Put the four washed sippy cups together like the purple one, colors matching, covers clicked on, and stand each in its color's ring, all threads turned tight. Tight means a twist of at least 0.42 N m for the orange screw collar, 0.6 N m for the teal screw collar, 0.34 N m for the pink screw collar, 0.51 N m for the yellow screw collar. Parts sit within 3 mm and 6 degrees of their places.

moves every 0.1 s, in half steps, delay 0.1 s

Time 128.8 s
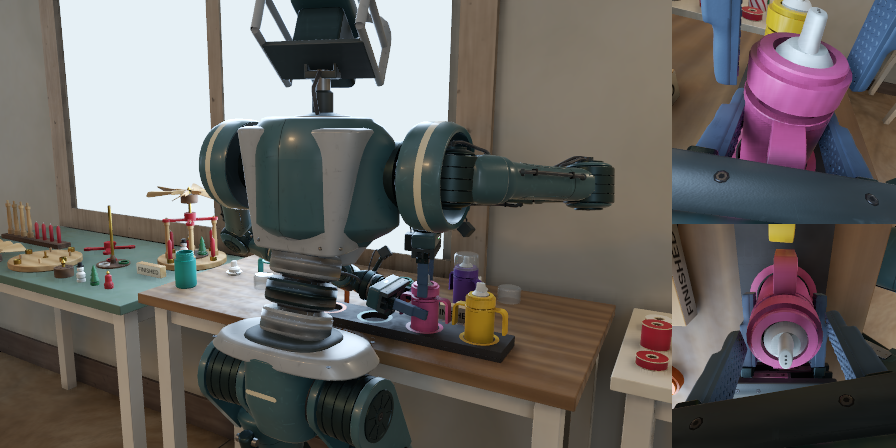C512 R548599546500600500480500402068e616538515 L550609542583521448447500415056e441580606

R500500500502388500500
R500500500500408500500
R500500498500434500486
R500500500500464500500
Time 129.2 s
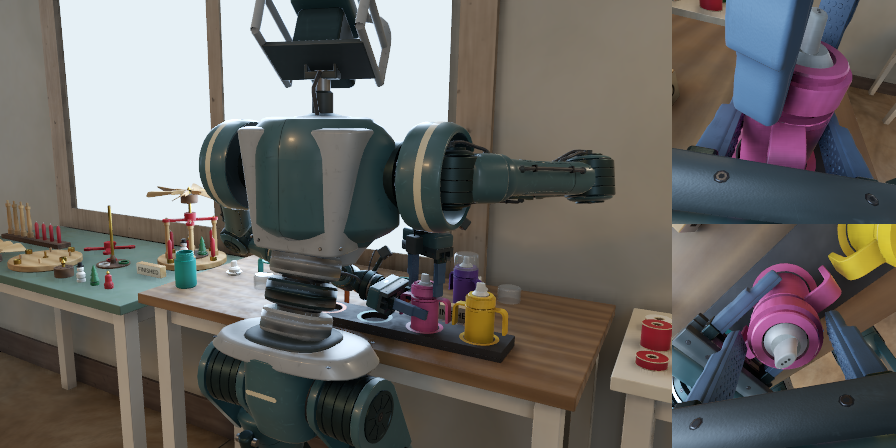C512 R548599545500600500562500422068e616535516 L550609542583521448447500415056e441580606

hold
hold
R500500500500504500500
R500500500500524500497
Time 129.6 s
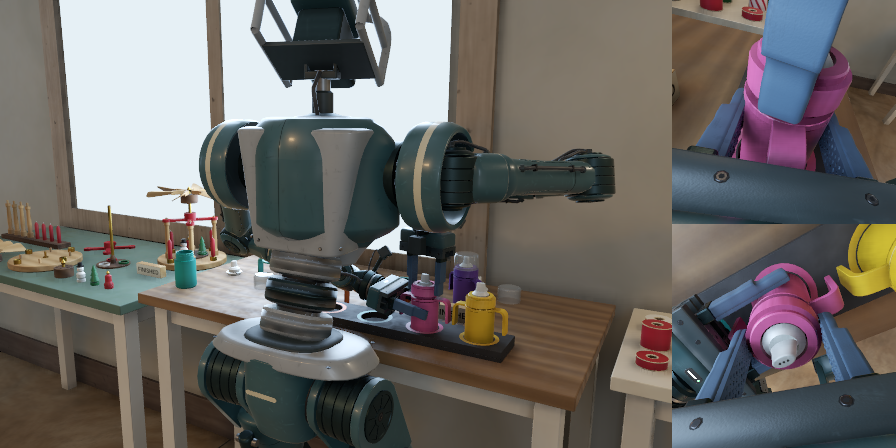C512 R548599545500600500569500428057e616535516 L550609542583521448447499415056e441580606

R500500500500552500500
R500500502500582500500
R500500502500606500500e502508498
R500500500500616500500
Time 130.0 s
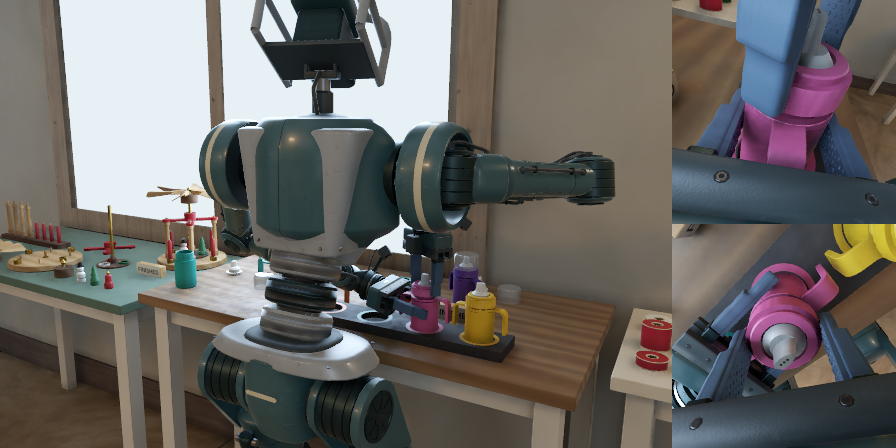C512 R548599545500600500529500404057e616537516 L550609542583520448447499415056e441580606

R498500500500618500500
R498500502500618500500
R500500502500616500500e500512498
R500500502500616502500
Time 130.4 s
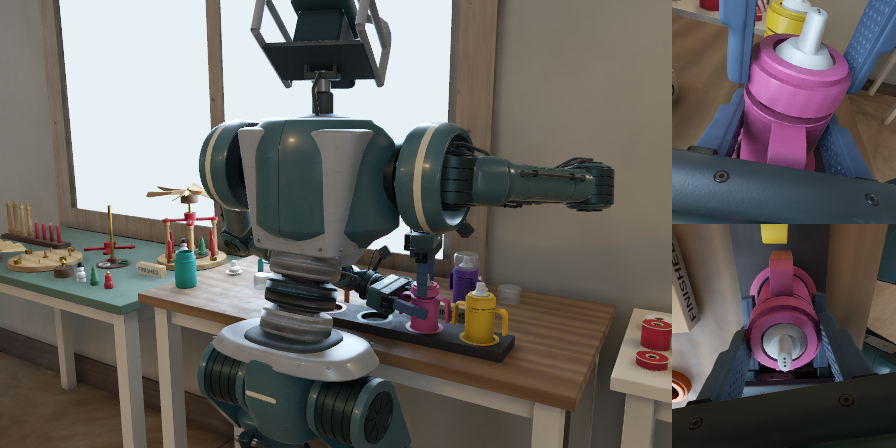C512 R548599545500600500444500417057e616540515 L550609542583520448447499415056e441580606

R500502500500618502500
R500502502500618500500e500514498
R498500502500616500500 L500500500502500498500
R498500502500618502500
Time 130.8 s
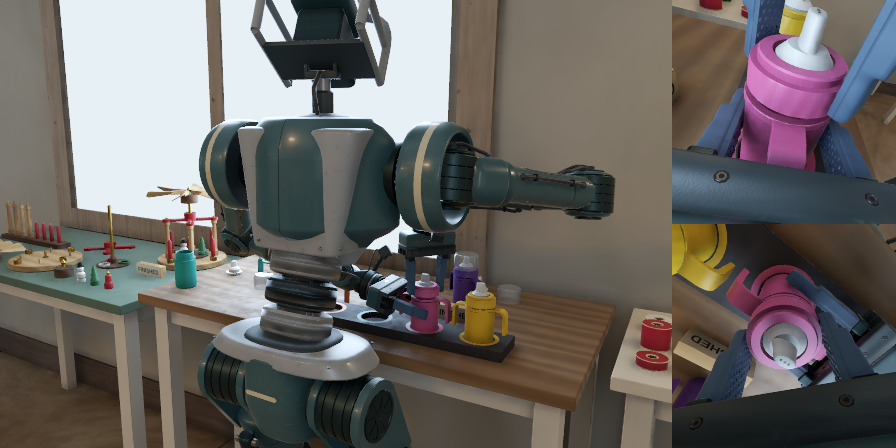C512 R548599545500600500402500480057e616542515 L550609542583521448447499415056e441580606

R500500500500618502500
R500500500500618502500e500512494 L502500498
R500500502500616502500
R498500502500618502500
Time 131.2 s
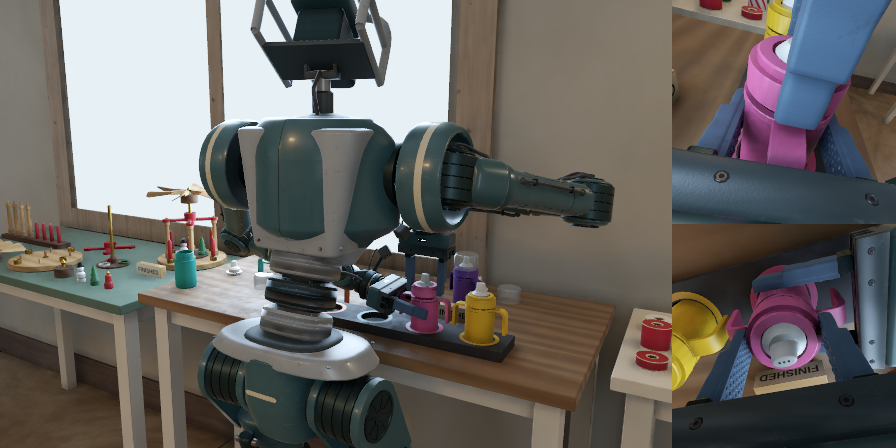C512 R548599545501600500431500572057e615547514 L550609542583521448447500415056e441580606

R498500502500614502500
R498500502500594502500
R500500502500566502500
R500500502502536500500
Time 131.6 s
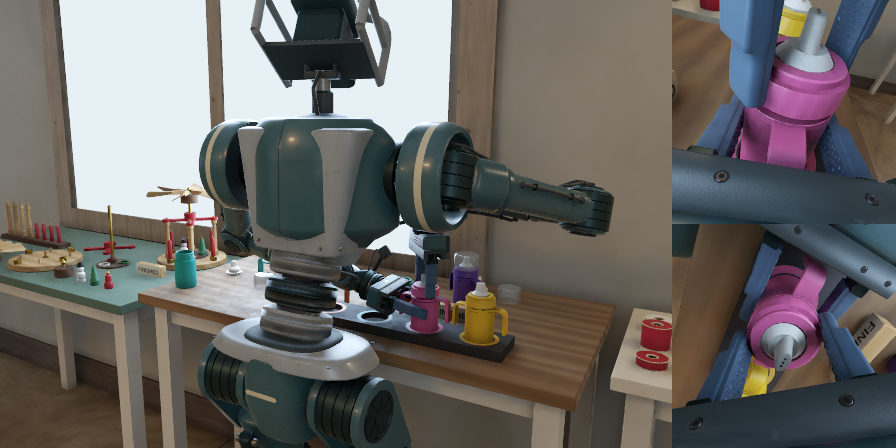C512 R548599545500600500499500600057e615551513 L550609542583521448447500415056e441580606

hold
hold
hold
R500500502500500502511
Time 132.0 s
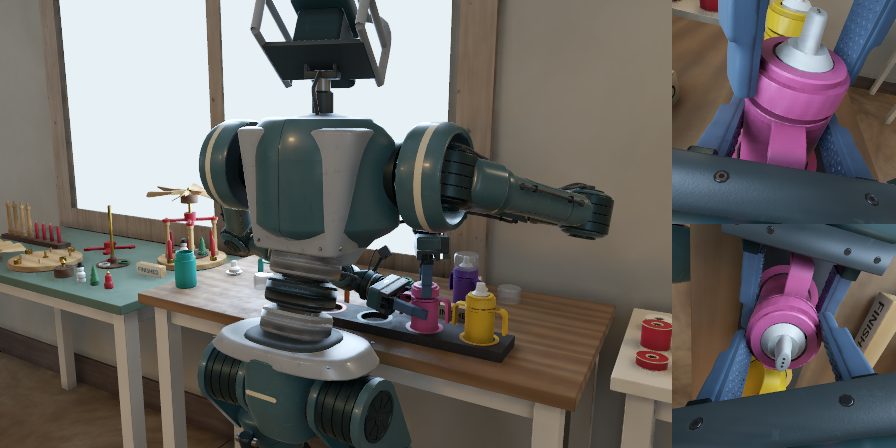C512 R548599545500600500509500600057e614551513 L550609542583521448447500415056e441580606

Re502490500
hold
hold
R500500498500486500500
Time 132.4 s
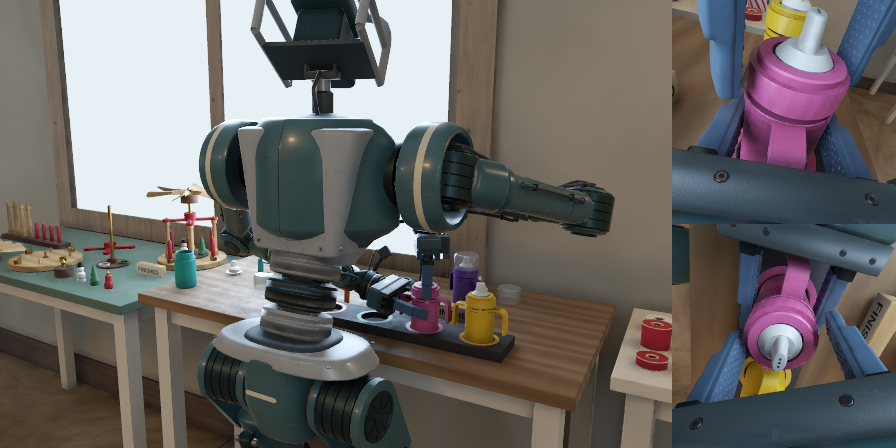C512 R548599546500600500510500600068e615550513 L550609542583521448447500415056e441580606

R500500498500464500500
R500500500500436498500
R500500500500408498500
R498500500500392500500
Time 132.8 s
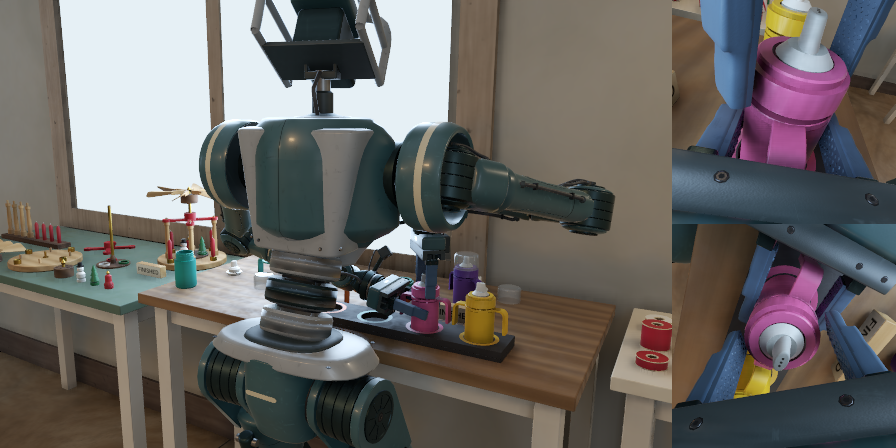C512 R548599545500600500483500598068e615549513 L550609542583521448447500415056e441580606

R498500500500388500500
R500500500502388500500e504478502
R500500500502388500500
R502500500500386500500
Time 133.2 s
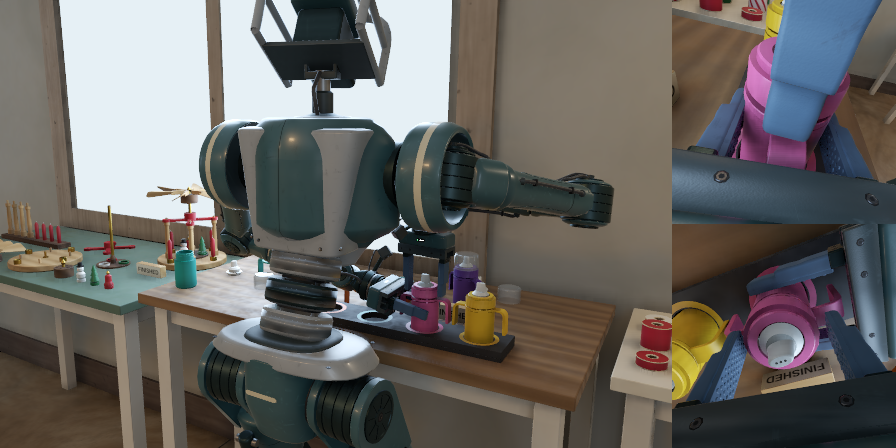C512 R548599545500600500410500544068e616544514 L550609542583521448447500415056e441580606

R500500500500386500500
R500500500500388500500
R500500500500386500500e502480504
R500500500500388500500
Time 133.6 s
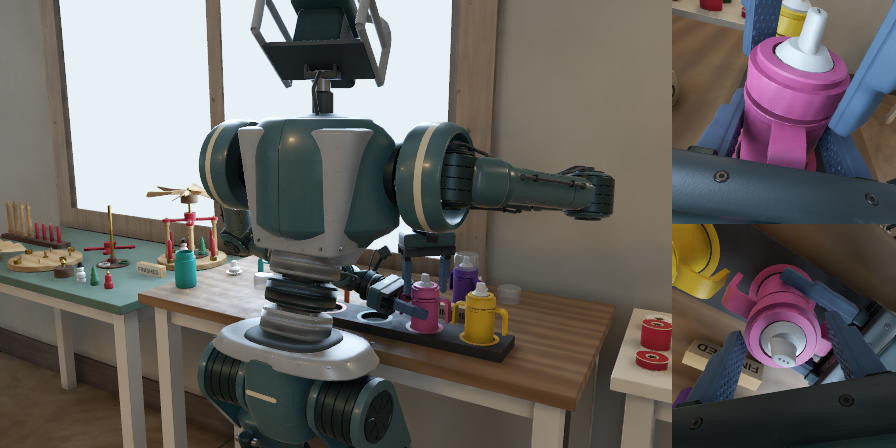C512 R548599545500600500408500460068e616541515 L550609542583521448447500415056e441581606

R500498500502388500500
R500500500502400500500
R500500500500422500500
R500500500500452500486
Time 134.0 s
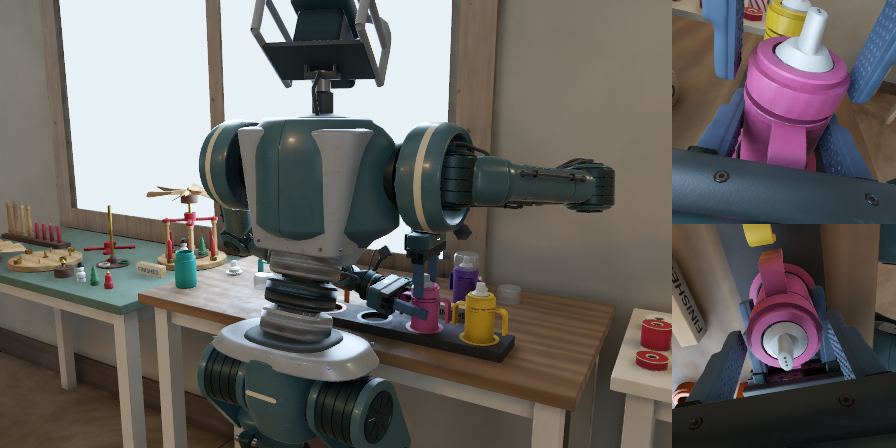C512 R548599545500600500457500410068e616539515 L550609542583521448447500415056e441581606

R500500500500480500500
hold
hold
R500500502500512500500
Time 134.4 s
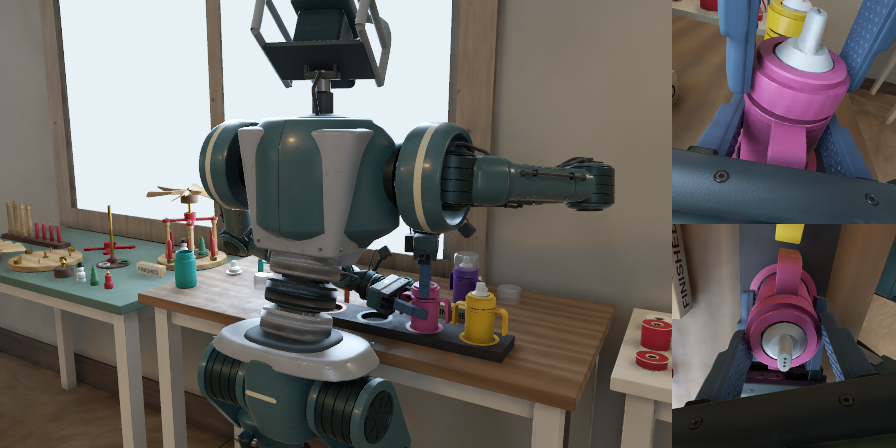C512 R548599545500600500477500403058e616539515 L550609542583521448447500415056e441581606

R502500500500532500495
R502500500500558500500e500500498
R500500500500582498500
R500500502500598498500
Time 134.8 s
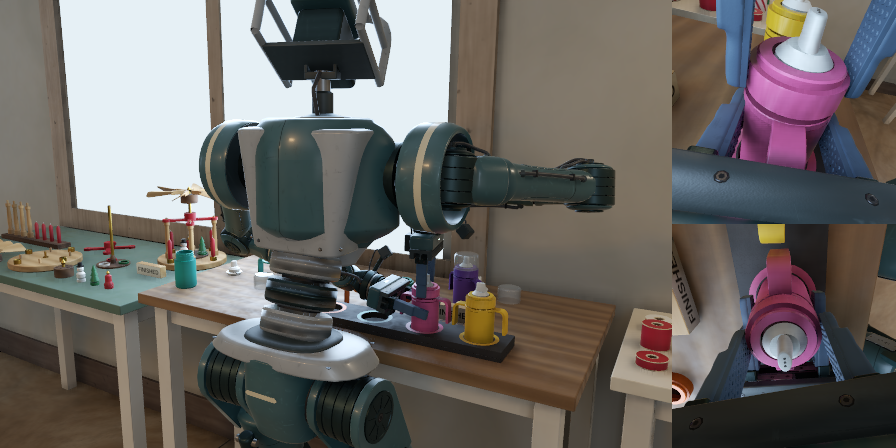C512 R548599545500600500447500415058e616539515 L550609542583521448447500415056e441580606

R500500502500602500500
R500500500500604500500
R500500500500602500500e500510498
R500500500500602500500
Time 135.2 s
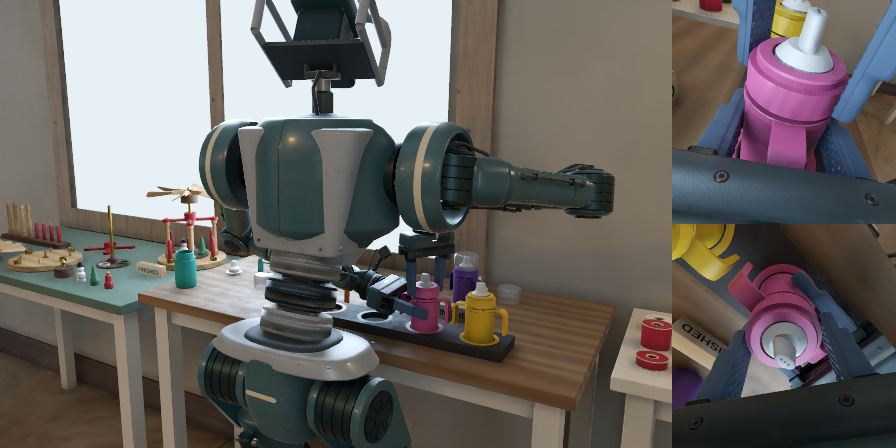C512 R548599545500600500403500476058e616543514 L550609542583520448447500415056e441580606

R500500500500604502500
R500500500498604502500
R498500500498602502500
R498500502500602500500e498508502
